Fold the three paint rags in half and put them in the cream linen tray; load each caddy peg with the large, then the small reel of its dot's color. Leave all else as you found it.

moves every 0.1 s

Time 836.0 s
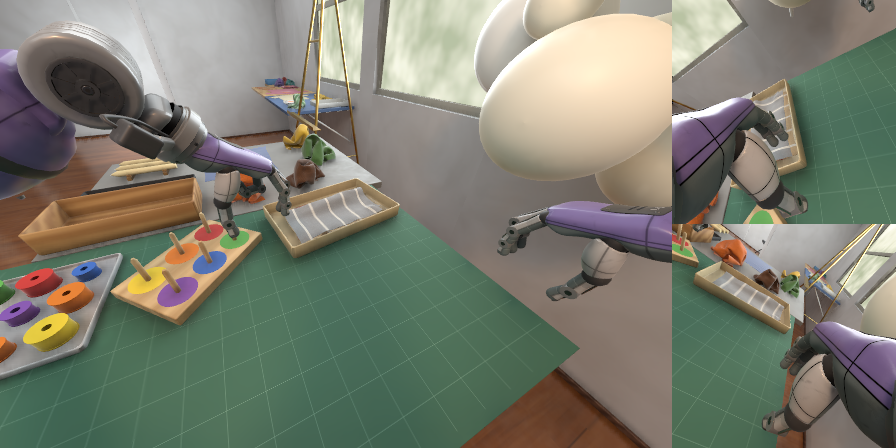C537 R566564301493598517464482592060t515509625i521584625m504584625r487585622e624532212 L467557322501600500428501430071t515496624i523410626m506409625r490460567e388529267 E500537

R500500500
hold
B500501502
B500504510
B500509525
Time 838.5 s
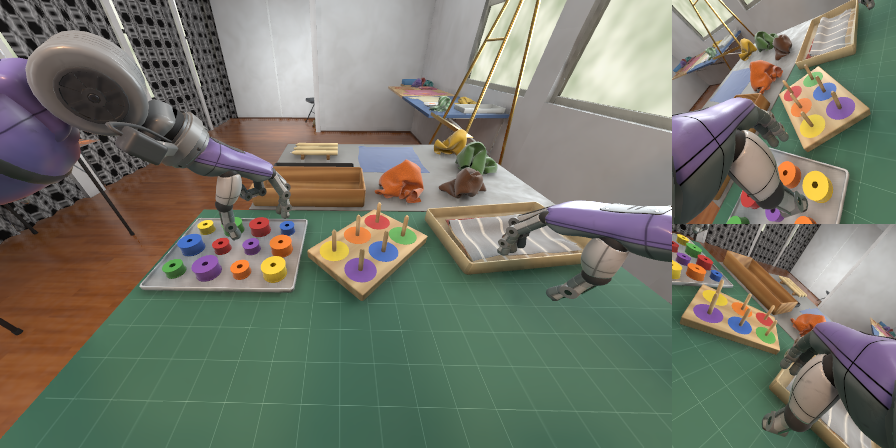C537 R567564302493598516464482592060t515509625i521584625m504584625r487585622e624532212 L467559322501600500428501430070t515495624i523411626m506410625r490460567e388530267 E500537

L500524503t500498500i500501500m500501500r500500499
L500530503t500502500m500501500
L500533503500500501500r500500501
L500534502
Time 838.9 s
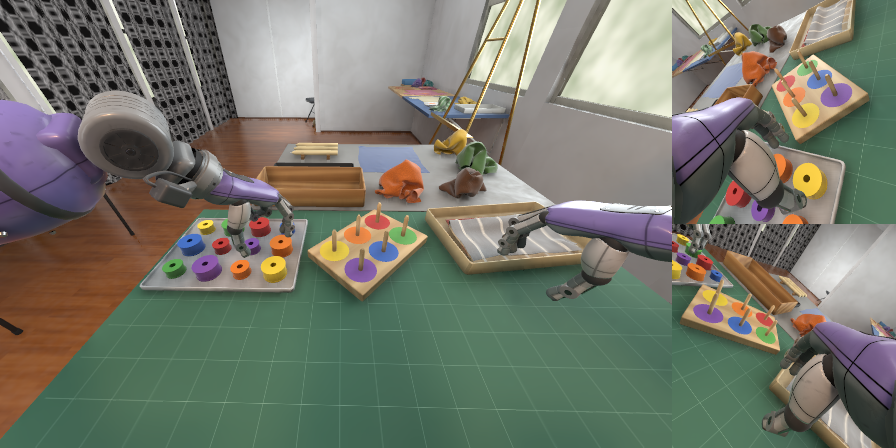C537 R567564302493598516464482592060t515509625i521584625m504584625r487585622e624532212 L467572324500600500428500431065t515493624i523413626m506413625r490460565e388535267 E500537

L501533501e499510499
L500530500
L500526500
L500520500
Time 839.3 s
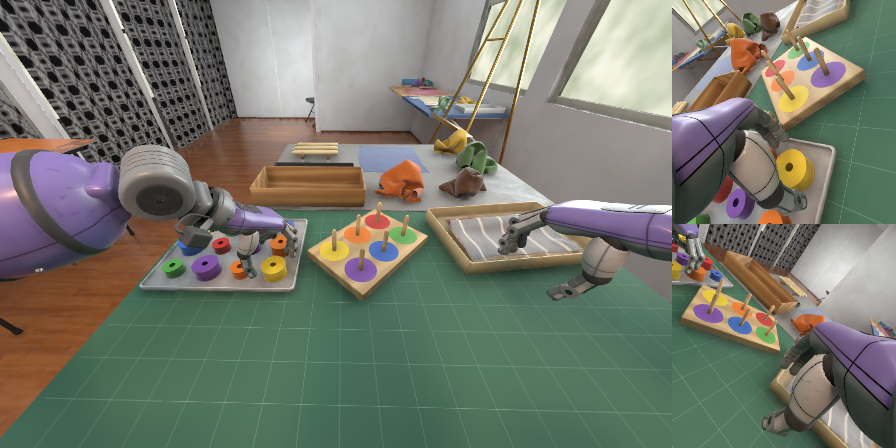C537 R567564301493598516464482592060t515509625i521584625m504584625r487585622e624532212 L467585324500600500428500431066t515493624i523413626m506413625r490460566e387540266 E500537

L500513500
L500507500
hold
hold
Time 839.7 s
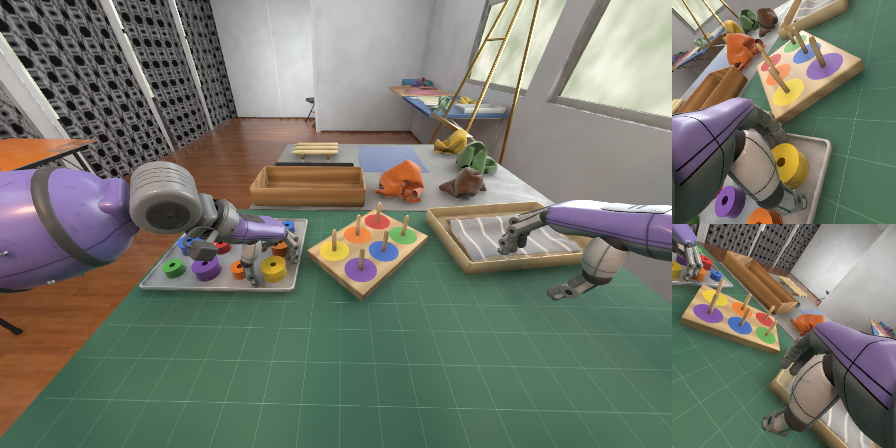C537 R567564301493598516464482592060t515509625i521584625m504584625r487585622e624532212 L467589324500600500428500431066t515493624i523413626m506413625r490460566e387541266 E500537

L500500500
Lt500497500i500502500m500503500
Lt500495500i500504500m500505500
Lt500495500i500504500m500505500
Lt500495500i500505500m500505500
Lt500496500i500505500m500505500
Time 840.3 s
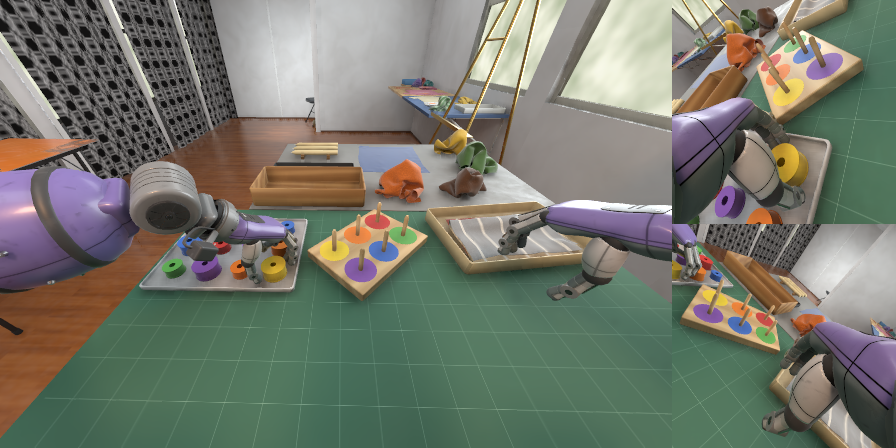C537 R567564301493598516464482592060t515509625i521584625m504584625r487585622e624532212 L467589324500600500428500431054t515488624i523418626m506419625r490460566e387541266 E500537

Lt500496500i500505500m500505500
Lt500496500i500505500m500505500
Lt500496500i500505500m500505500
Lt500496500i500505500m500505500
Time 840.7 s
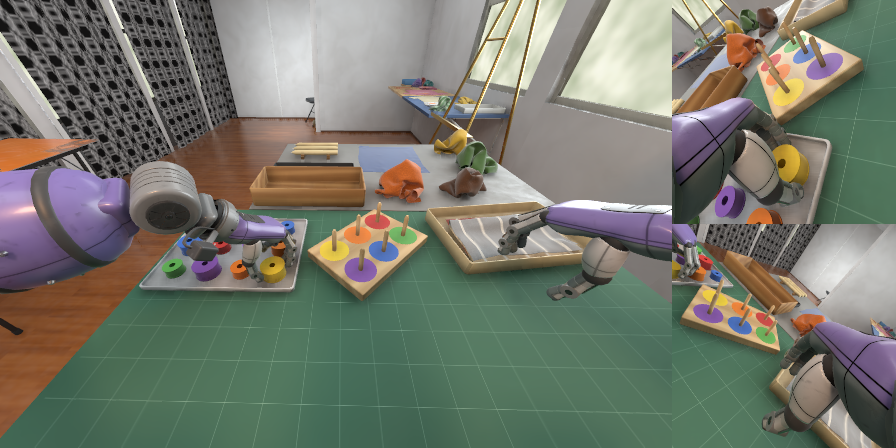C537 R567564301493598516464482592060t515509625i521584625m504584625r487585622e624532212 L467589324500600500428500431045t515484624i523424626m506424625r490460566e387541266 E500537

Lt500501500i500505500m500499500
Li500505500m500499500
Lt500499500i500501500m500501500
Lt500492499i500502499m500504499r500500499
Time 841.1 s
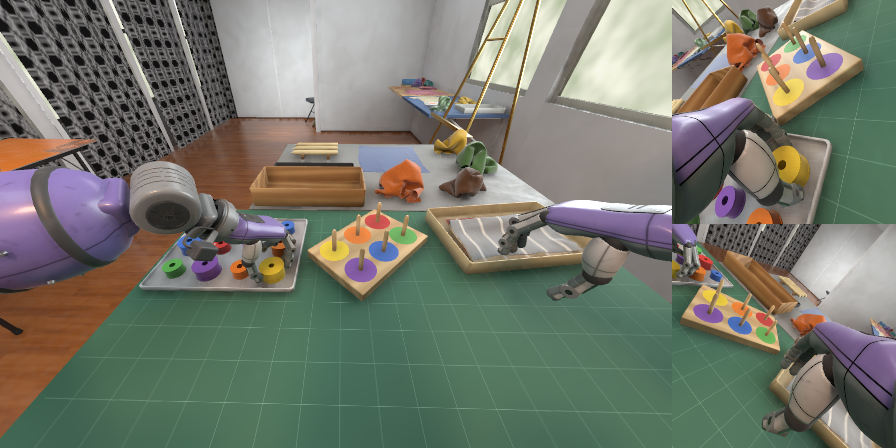C537 R567564301493598516464482592060t515509625i521584625m504584625r487585622e624532212 L467589324500600500428500431044t515485625i524427626m506425625r490460566e387541266 E500537

Lt501486498i500504499m500506499r500500497
Lt501484497i499507498m500507498
Li499507499r500500497
Li499508499m500508498r500500497
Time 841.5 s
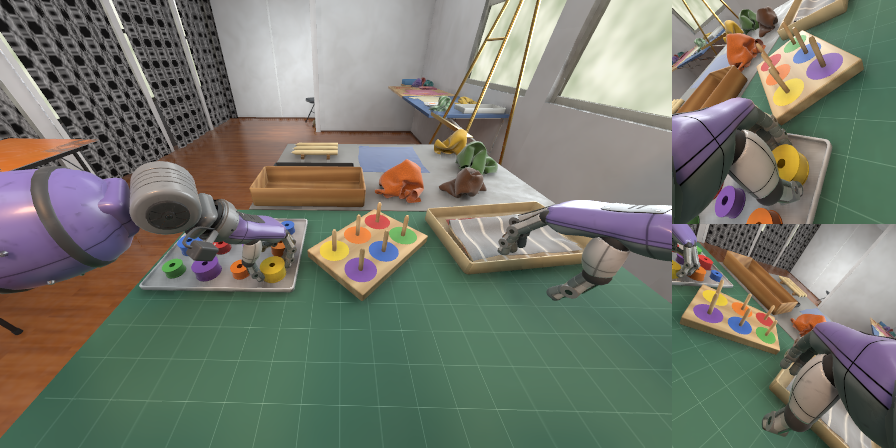C537 R567564301493598516464482592060t515509625i521584625m504584625r487585622e624532212 L467589324500600500428500431041t516482624i523427625m506426625r490460563e387541266 E500537

hold
Lr500500497
L500499500
L500494500500501500500t501485498r500499497
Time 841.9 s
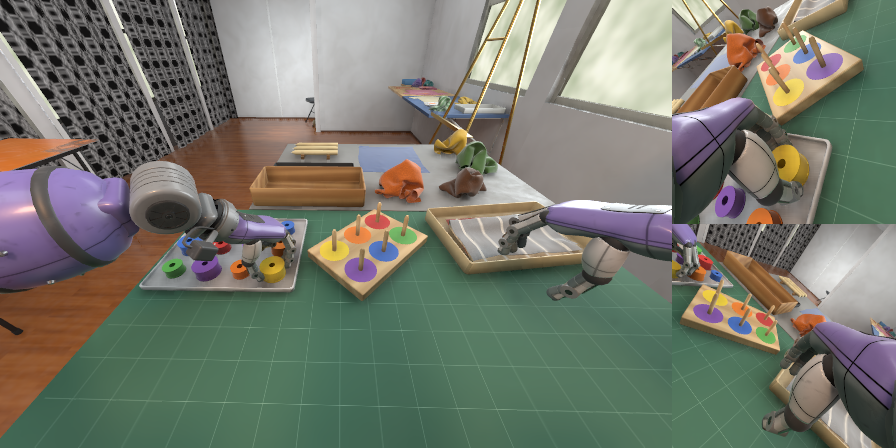C537 R567564301493598516464482592060t515509625i521584625m504584625r487585622e624532212 L467589324500600500428500431041t516482624i524428626m506426625r490460559e387541266 E500537

L500488500
L500481500
L501474500r500499498
L505468502
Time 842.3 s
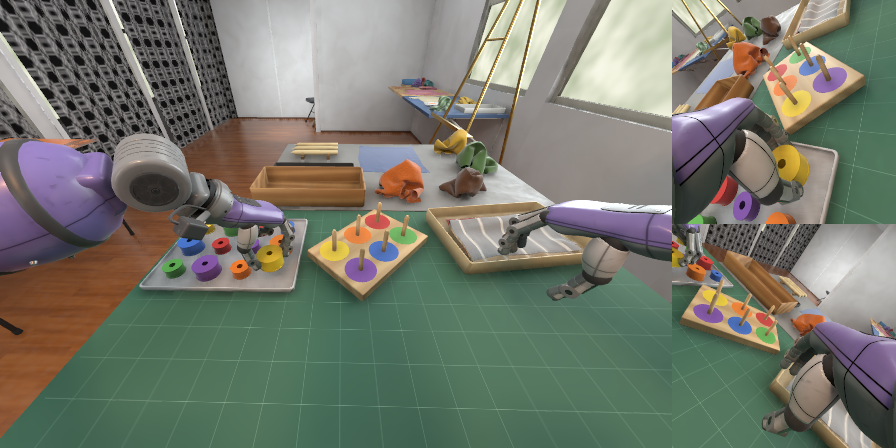C537 R567564301493598516464482592060t515509625i521584625m504584625r487585622e624532212 L468579324500600500427500431041t516482624i524428626m506426625r490458557e388539266 E500537

L509465504e507483509
L515468506
L520474508
L527483511
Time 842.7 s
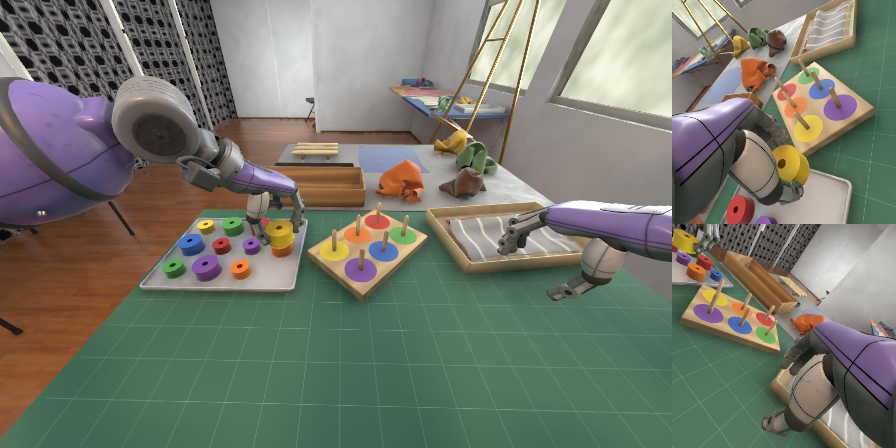C537 R567564301493598516464482592060t515509625i521584625m504584625r487585622e624532212 L473567326500600500427500431041t516482624i524428626m506426625r490458556e393532272 E500537

L533489513500500499500
L535495514
L534500513e528494521
L531504512
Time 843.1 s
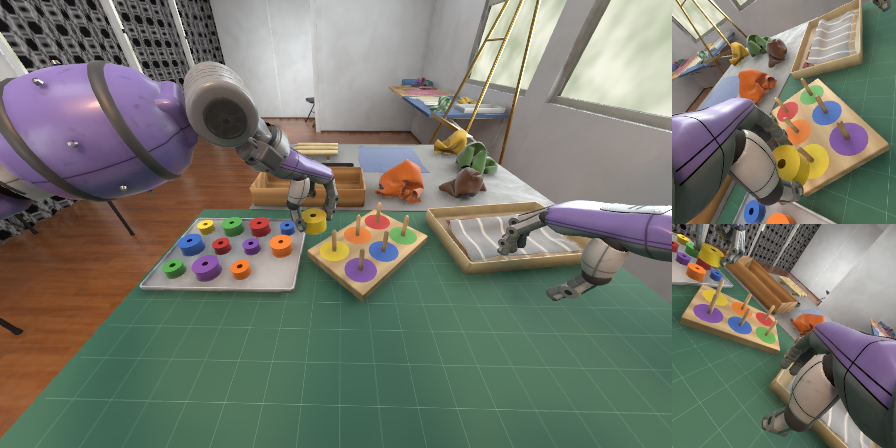C537 R567564301493598516464482592060t515509625i521584625m504584625r487585622e624532212 L490565333500600500427500431041t516482624i524428626m506426625r490458556e405530282 E500537

L525505510
L519506507
L514505505
L507503503
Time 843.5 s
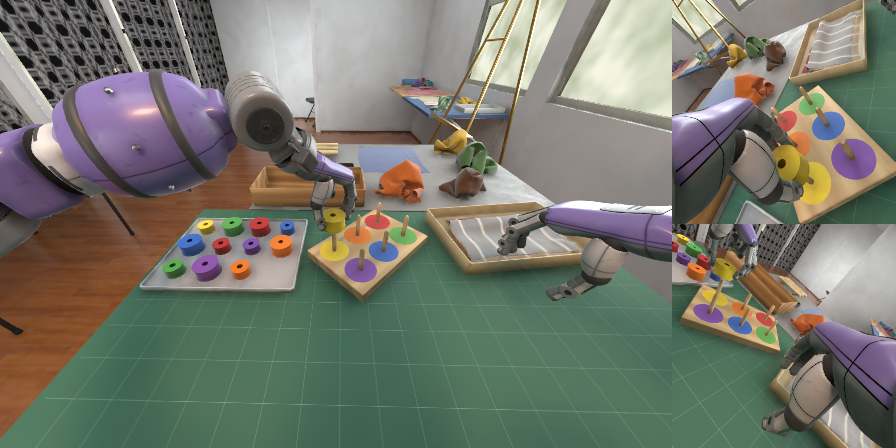C537 R566565301493598516464482592060t515509625i521584625m504584625r487585622e624532212 L498567336500600500427500431041t516482624i524428626m506426625r490458556e412531287 E500537

L502501501
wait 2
L500501500
L500503500
L500504500
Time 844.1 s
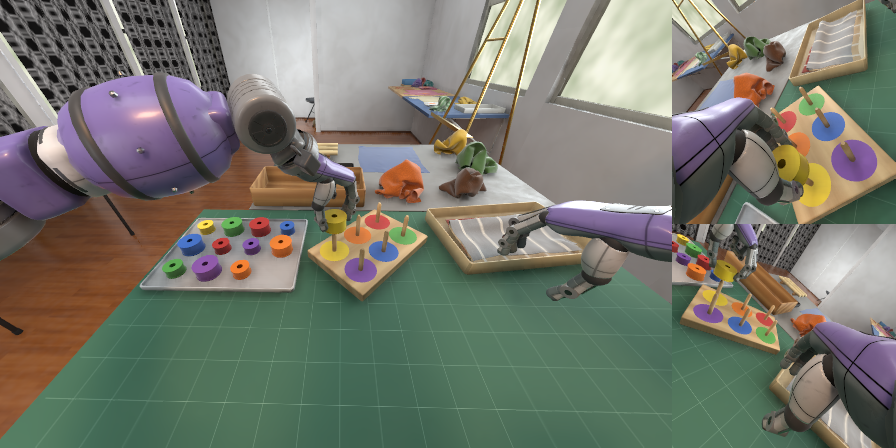C537 R567564302493598516464482592060t515509625i521584625m504584625r487585622e624532212 L498568336500600500427500431041t516482624i524428626m506426625r490458556e413531288 E500537

L500505500
L500506500500500501500
L500506500
L500506500
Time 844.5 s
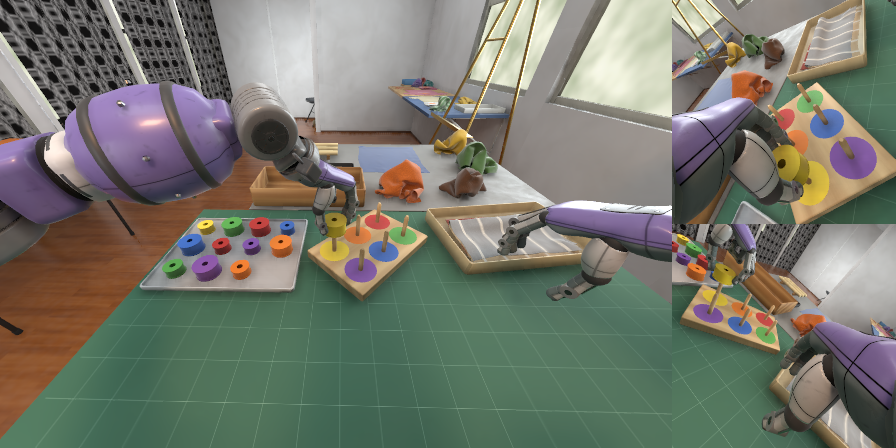C537 R567564302493598516464482592060t515509625i521584625m504584625r487585622e624532212 L498570336500600500427500431041t516482624i524428626m506426625r490458556e413532288 E500537

L500506500
L500506500
L500506500
L500506499
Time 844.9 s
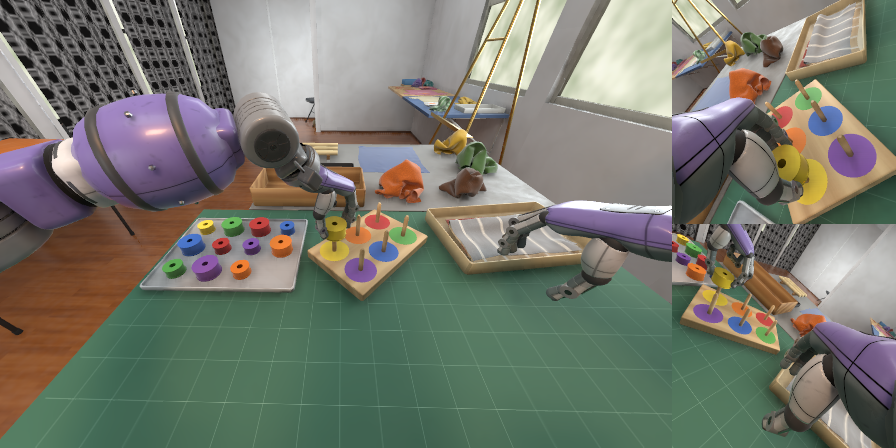C537 R567565301493598516464482592060t515509625i521584625m504584625r487585622e624532212 L498573336500600500427500431040t515482624i524428626m506426625r490458556e413534288 E500537

L500505499
L500506499
L500506499
L500506499
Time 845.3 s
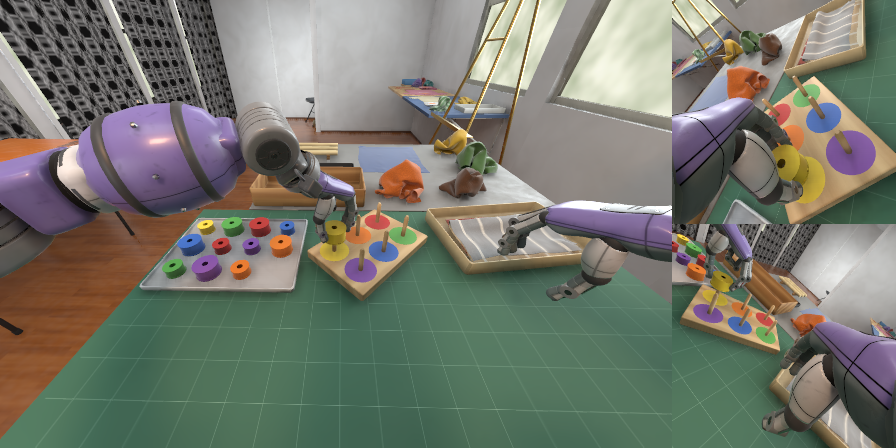C537 R567565301493598516464482592060t515509625i521584625m504584625r487585622e624532212 L498575336500600500427500431040t515482624i524428626m506426625r490458556e413535288 E500537

L500506499
L500506499
L500506499
L500506499
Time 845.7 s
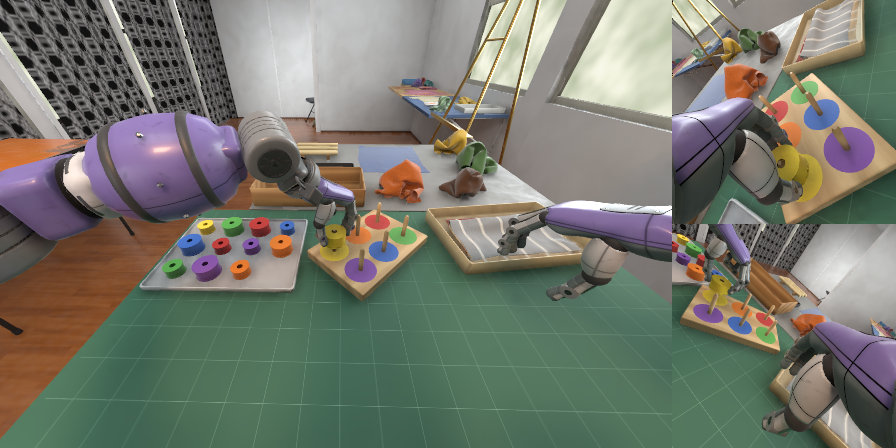C537 R567565301493598516464482592060t515509625i521584625m504584625r487585622e624532212 L498578336500600500427500431040t515482624i524427626m506426625r490458556e413536287 E500537

L500505500
L500506500
L500506499
L500506499
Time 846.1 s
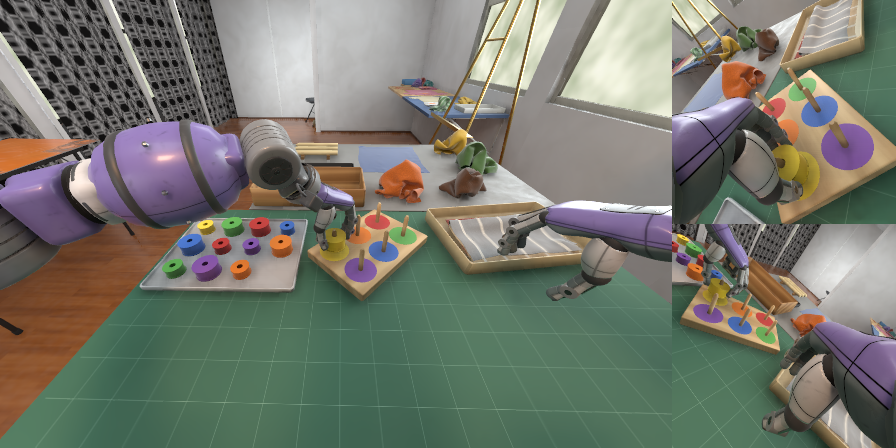C537 R567564301493598516464482592060t515509625i521584625m504584625r487585622e624532212 L498580336500600500427500431040t515482624i524427626m506426625r490458556e412538287 E500537

L500506499
L500506499e500499500
L500506500
L500505500
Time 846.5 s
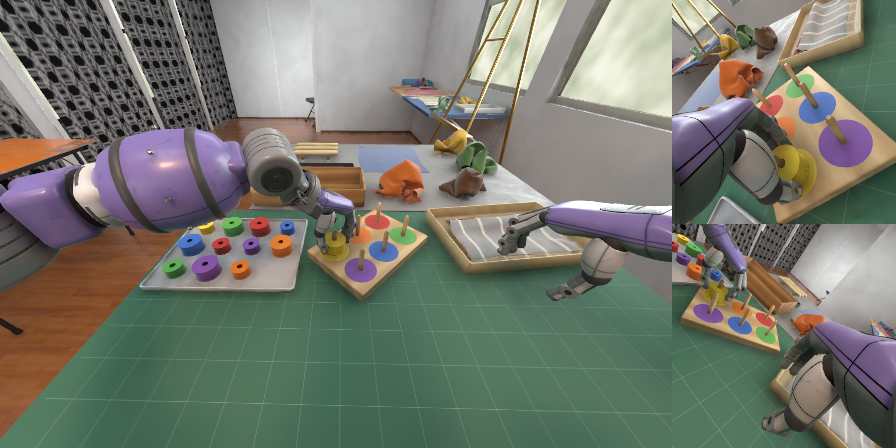C537 R567565302493598516464482592060t515509625i521584625m504584625r487585622e624532212 L498583336500600500427500431040t515482624i524427626m506426625r490458556e412538287 E500537

L500504499
L500502499
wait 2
Lt502489499i499506499m500507499r500499500
Lt501496500i500502500m500503500
Lt500501500i500499500m500499500r500501500
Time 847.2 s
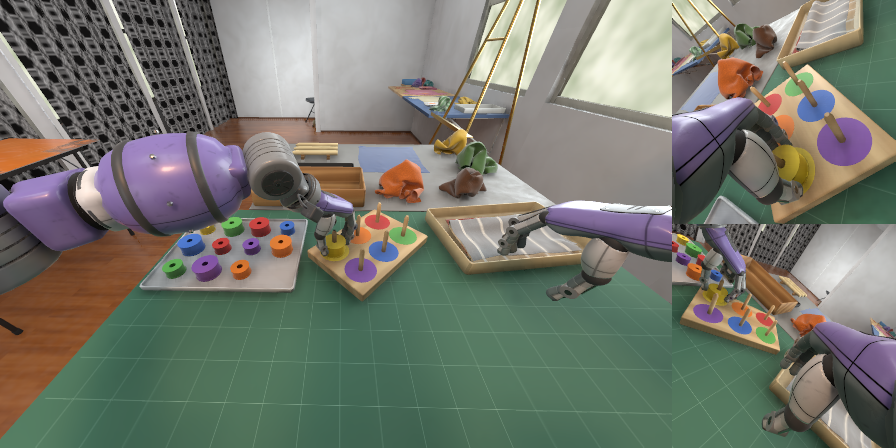C537 R567565301493598516464482592060t515509625i521584625m504584625r487585622e624532212 L498584336500600500427500431041t515482625i524427626m506425626r490457556e412539287 E500537

Lt500501500i500499500r500501500
Lt500502500i500498500m500498500
Lt500502500i500498500m500498500
Lt500505500i500494500m500495500r500500501
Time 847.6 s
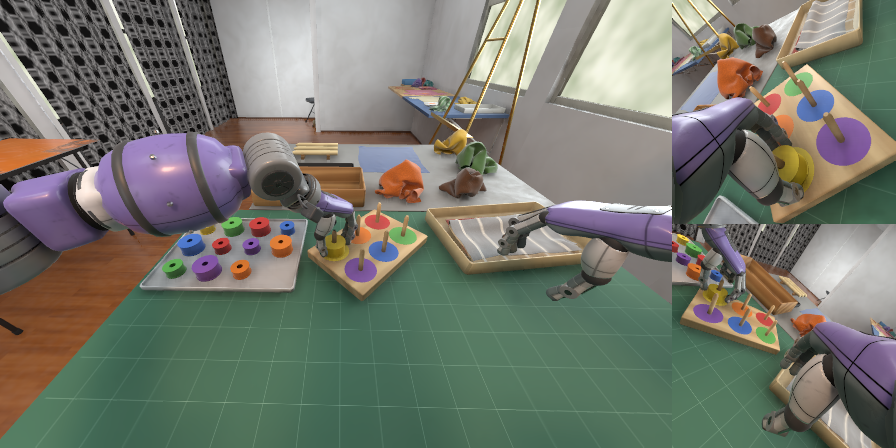C537 R567565302493598516464482592060t515509625i521584625m504584625r487585622e624532212 L498584336500600500427500431046t515485625i524425626m506423626r490458556e412539287 E500537

Lt500507500i500491500m500492500r500501505
Lt500505500m500494500r500501506
Lr500501506
Lr500501505
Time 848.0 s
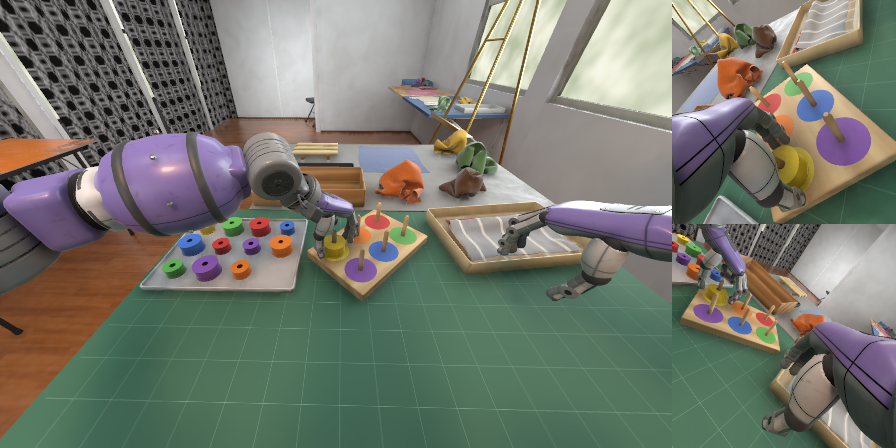C537 R567564302493598516464482592060t515509625i521584625m504584625r487585622e624532212 L498584336500600500427500431059t515490625i524416626m506416626r490459562e412539287 E500537

hold
Lr500500503
hold
hold
L500495500
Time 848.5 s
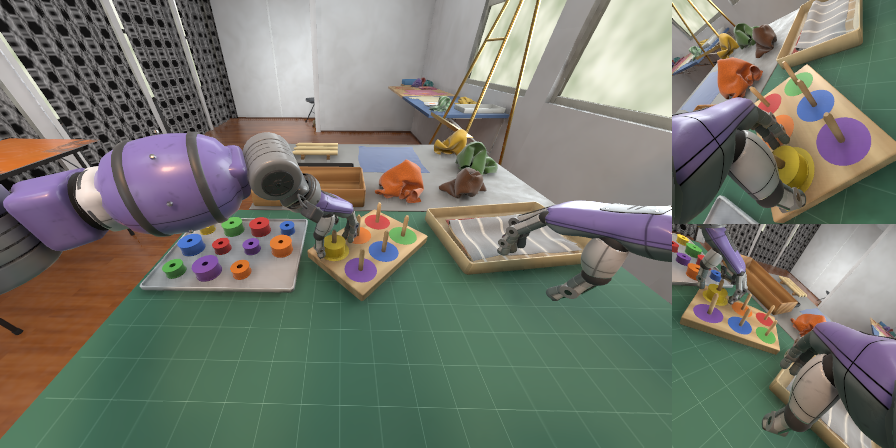C537 R567565302493598516464482592060t515509625i521584625m504584625r487585622e624532212 L498584336500600500427500431060t515491625i524416626m506416626r490460566e412539287 E500537

L500489500
L500481500
L499476500
L495471499
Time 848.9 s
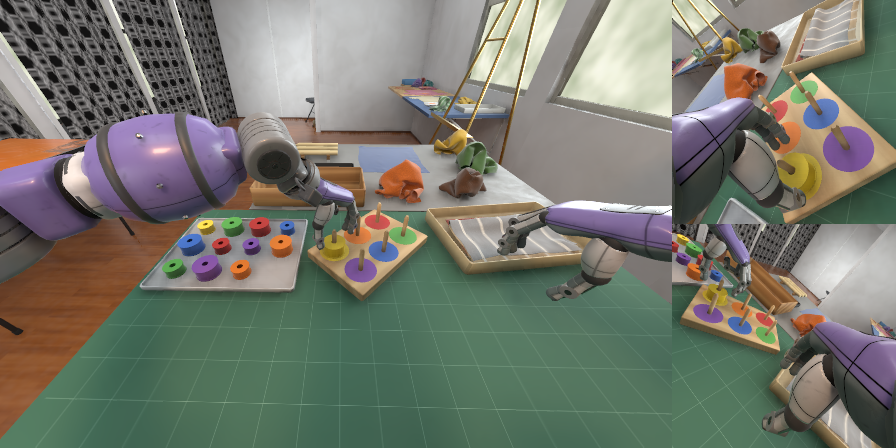C537 R567565302493598516464482592060t515509625i521584625m504584625r487585622e624532212 L498576336500600500427500431060t515491625i524416626m506416626r490460566e412535287 E500537

L490469499
L483477497
L478489496e481494488
L472497495e476497484
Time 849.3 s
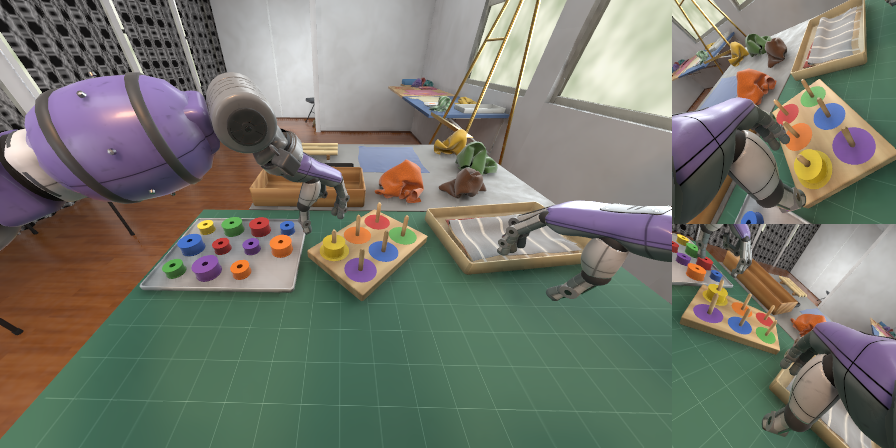C537 R566565302493598516464482592060t515509625i521584625m504584625r487585622e624532212 L492567335500600500427500431060t515491625i524416626m506416626r490460566e407531284 E500537

L467498494500499500500
L465498494
L463499494
L462500494
